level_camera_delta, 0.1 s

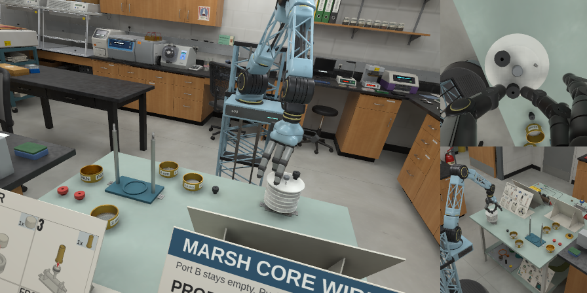R 265 446 830, 0 100 0, -57 -1 -82, 25, tips 0 -26 176, 30 95 176, 0 22 177, -30 98 175. Base. Camera 619, 5 43 90, 99 -11 0

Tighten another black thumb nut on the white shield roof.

R500500501500450500501t500499500i500530481m500500501r500527482 B500500500
